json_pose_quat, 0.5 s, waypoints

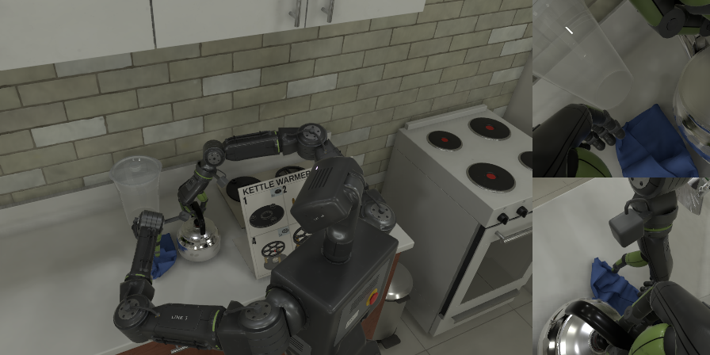R 550 -43 146, -6 -17 -98, 36 91 -18, 0, tips 16 35 123, 22 48 125, 4 45 122, -12 47 122, -27 51 110. L 616 88 57, -1 0 -100, -91 41 1, 66, tips 15 -6 124, 21 -87 125, 4 -87 125, -13 -88 122, -28 -90 109. Base. Camera -308 676 1206, 49 -60 -63, -75 -66 5
{"right": {"position": [0.550, -0.043, 0.146], "rotation": [0.013, -0.186, -0.978, 0.089], "gripper": 0.000, "thumb": [0.016, 0.035, 0.123], "index": [0.022, 0.048, 0.125], "middle": [0.004, 0.045, 0.122], "ring": [-0.012, 0.047, 0.122], "little": [-0.027, 0.051, 0.110]}, "left": {"position": [0.616, 0.088, 0.057], "rotation": [0.003, 0.545, -0.838, -0.003], "gripper": 0.066, "thumb": [0.015, -0.006, 0.124], "index": [0.021, -0.087, 0.125], "middle": [0.004, -0.087, 0.125], "ring": [-0.013, -0.088, 0.122], "little": [-0.028, -0.090, 0.109]}, "base": [0.000, 0.000, 0.000]}

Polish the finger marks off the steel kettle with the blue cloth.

{"right": {"position": [0.551, -0.042, 0.146], "rotation": [0.014, -0.186, -0.978, 0.089], "thumb": [0.017, 0.055, 0.115], "index": [0.019, 0.032, 0.117], "middle": [0.004, 0.046, 0.122], "little": [-0.025, 0.048, 0.108]}, "left": {"position": [0.616, 0.088, 0.019], "rotation": [0.000, 0.547, -0.837, -0.004], "thumb": [0.015, -0.006, 0.125], "little": [-0.027, -0.090, 0.109]}}
